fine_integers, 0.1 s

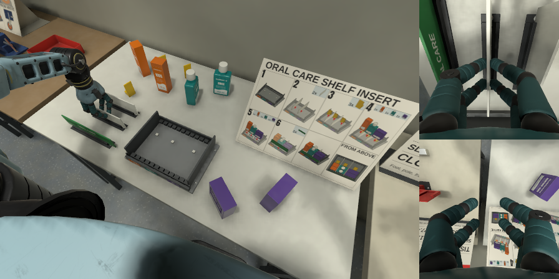R 342 -333 1156, 0 0 -100, 0 100 0, 30, tips 19 -23 131, 19 23 131, -19 23 131, -19 -23 131. L 430 588 912, 0 1 -100, 99 -10 0, 2, tips 19 8 131, 19 -9 132, -19 -9 132, -19 8 132. Base. Head 22 57. Camera 118 26 1483, 51 20 -84, 37 -93 0
34183,-33260,115556,-5,-31399,15,3022,1857,-2334,13115,1857,2308,13134,-1857,2310,13134,-1857,-2340,13135,43034,58766,91161,-23291,-20974,-29,157,1858,831,13146,1857,-946,13182,-1857,-935,13177,-1857,804,13175,0,0,0,3782,9941

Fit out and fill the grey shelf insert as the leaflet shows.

34193,-33233,115560,-4,-31408,6,3010,1857,-2329,13076,1857,2304,13140,-1857,2304,13140,-1857,-2332,13141,43045,58787,91338,-23286,-20979,-25,0,1858,-1301,11897,1857,2127,11121,-1857,2135,11119,-1857,-2050,11163,0,0,0,3783,9941
